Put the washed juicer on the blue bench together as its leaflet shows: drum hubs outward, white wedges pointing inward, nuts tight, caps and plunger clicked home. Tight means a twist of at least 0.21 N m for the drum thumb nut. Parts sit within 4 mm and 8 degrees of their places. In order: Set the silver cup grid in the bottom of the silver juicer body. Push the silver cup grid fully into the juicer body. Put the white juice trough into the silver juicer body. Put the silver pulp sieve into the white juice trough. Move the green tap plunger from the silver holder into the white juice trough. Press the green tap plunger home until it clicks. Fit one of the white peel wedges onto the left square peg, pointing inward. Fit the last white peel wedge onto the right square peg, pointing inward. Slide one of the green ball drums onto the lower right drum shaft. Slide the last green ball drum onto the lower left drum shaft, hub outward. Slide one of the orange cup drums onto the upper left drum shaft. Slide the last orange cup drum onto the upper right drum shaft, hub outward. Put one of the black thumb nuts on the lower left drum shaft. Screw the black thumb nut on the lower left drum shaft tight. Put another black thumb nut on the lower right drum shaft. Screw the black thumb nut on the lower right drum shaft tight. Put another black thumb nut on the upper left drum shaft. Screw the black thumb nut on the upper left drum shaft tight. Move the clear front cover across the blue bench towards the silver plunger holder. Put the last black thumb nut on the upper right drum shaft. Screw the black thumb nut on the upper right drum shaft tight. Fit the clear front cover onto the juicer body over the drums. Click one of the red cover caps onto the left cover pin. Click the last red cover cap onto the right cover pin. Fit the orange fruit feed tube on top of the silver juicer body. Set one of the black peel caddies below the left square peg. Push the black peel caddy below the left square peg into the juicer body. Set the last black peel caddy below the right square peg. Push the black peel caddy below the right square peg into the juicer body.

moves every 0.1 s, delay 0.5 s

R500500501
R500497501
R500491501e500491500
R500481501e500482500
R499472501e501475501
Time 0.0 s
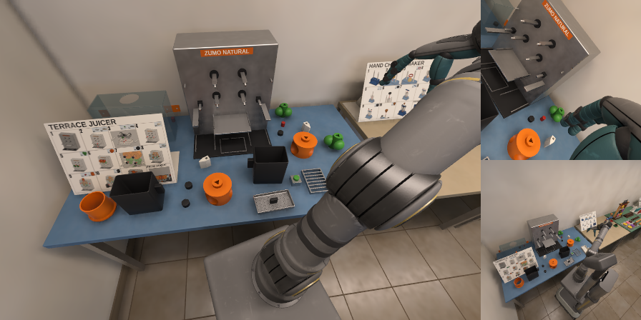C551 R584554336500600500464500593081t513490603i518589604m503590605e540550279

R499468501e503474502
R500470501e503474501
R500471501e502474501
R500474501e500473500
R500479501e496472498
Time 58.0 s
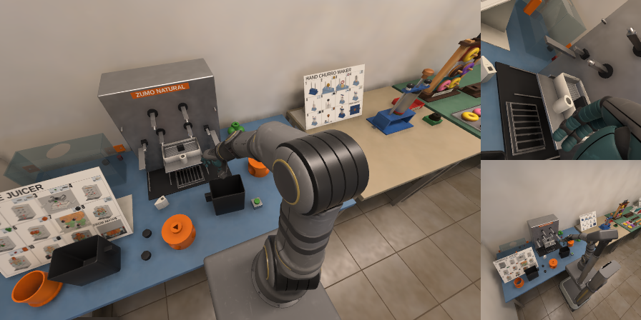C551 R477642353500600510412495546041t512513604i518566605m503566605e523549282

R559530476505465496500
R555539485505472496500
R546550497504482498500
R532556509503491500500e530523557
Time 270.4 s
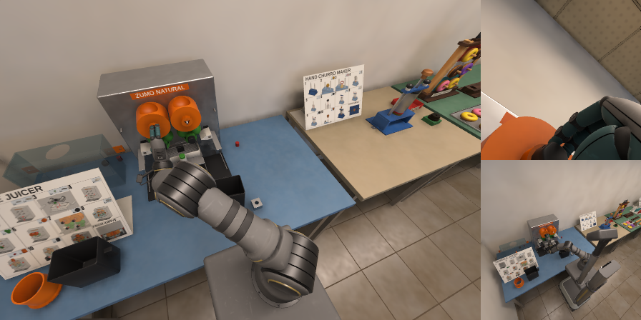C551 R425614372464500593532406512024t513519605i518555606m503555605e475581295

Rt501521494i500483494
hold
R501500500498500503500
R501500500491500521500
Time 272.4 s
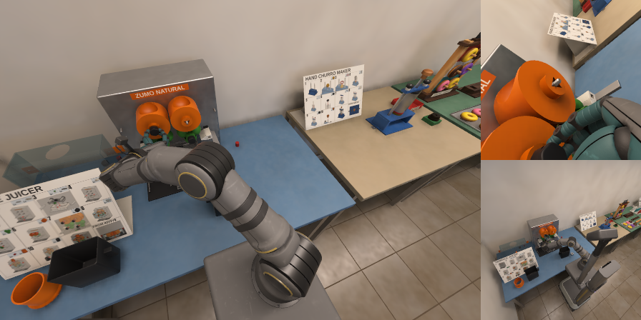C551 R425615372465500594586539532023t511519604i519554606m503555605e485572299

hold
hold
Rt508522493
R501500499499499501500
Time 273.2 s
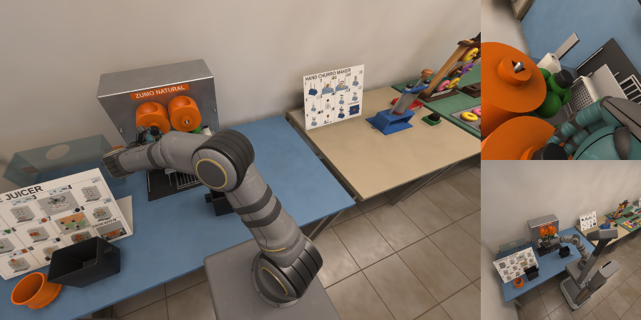C551 R425615372465500594555581520023t510519604i519554606m503555605e493565300

R501499499490500526500
Rt512522493i497484494m501495498
hold
hold
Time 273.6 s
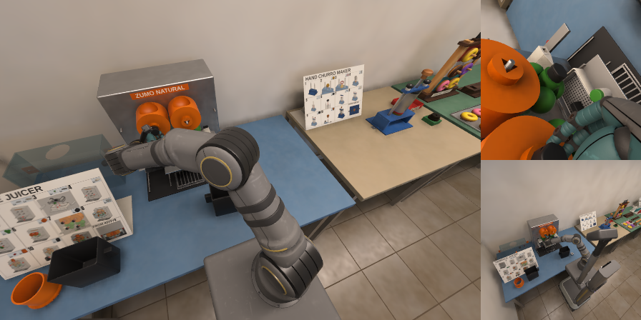C551 R425615372465500594542589516023t510519604i519554606m503555605e495564300

Rt515522493
hold
Rt508511498i499492498m500497499
R501500500t499500500i500499500m500499500
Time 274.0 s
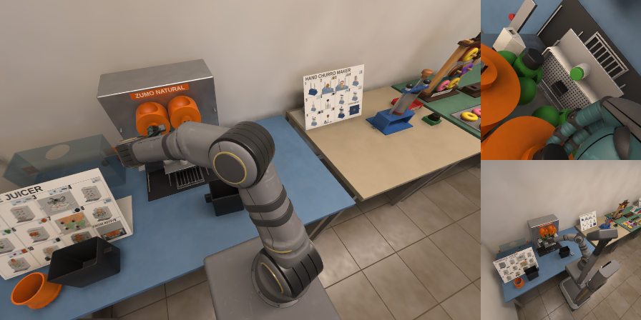C551 R425615372465500594517598506023t508519604i519553605m504555605e501560299

R502500501t500499500i500501500m500501500
R502500501t500499500i500501500m500502500
Rt501499500i500502500m500503500
Rt501498500i500503500m500503500
Rt504493500i499511499m500508500
Rt506492500m500508500
Rt504496500
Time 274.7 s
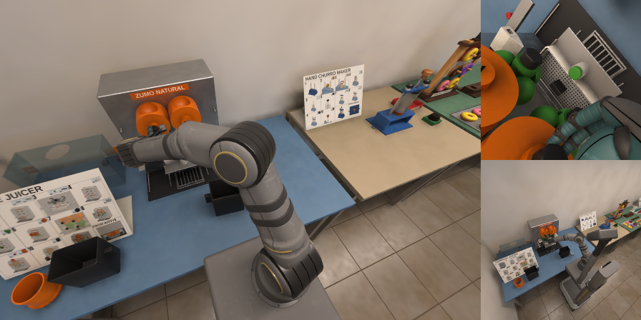C551 R425615372465500594516599505026t506517604i519555606m504556605e501560299

Rt502500500
R502500498t501502500
R504500492
R506499487
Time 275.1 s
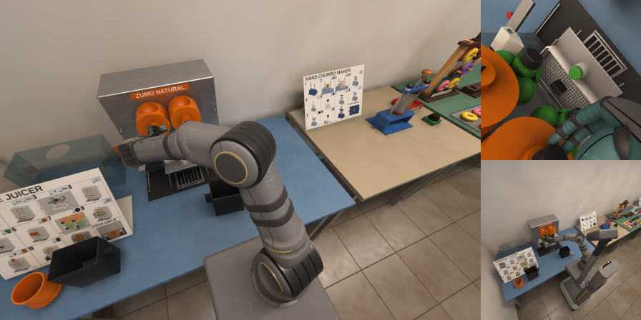C551 R425615373465500594516599506033t508514604i519560606m504560605e502560299

R507499484
R506499486
hold
hold
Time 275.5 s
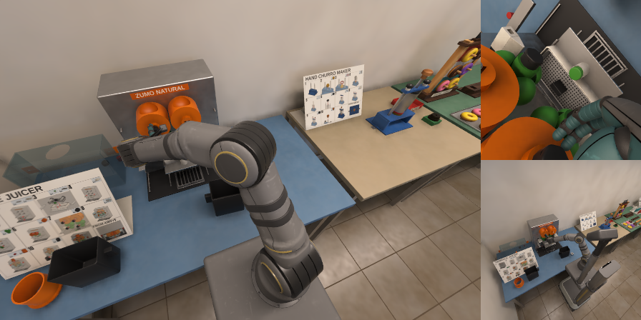C551 R425615372465500594516599506043t512511604i518567605m504566605e502560299

hold
hold
R496491484503495500500t500497500i500503500m500503500
R490483468507489499500t500496500i500504500m500504500
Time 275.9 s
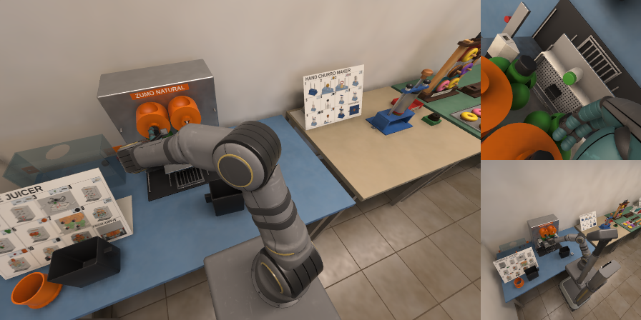C551 R427615368465500593516599506042t512512604i518567605m504566605e503558296

R482475459511481498500
R476472463515476497500
R473473470517473495500
R473475476519472494500
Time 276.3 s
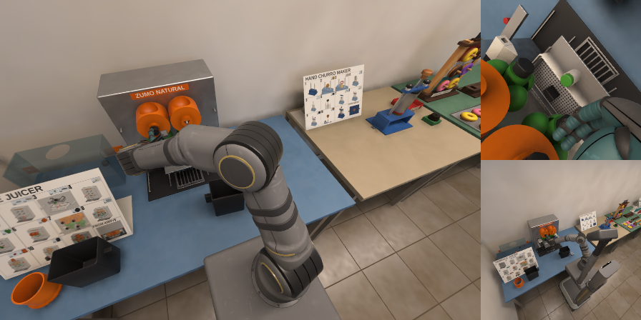C551 R427615367464500593516599506043t512512604i518567605m504567605e504557295

R474478480519471492500
R476481484519472491500
R478484488520472490500
R481488491520473488500
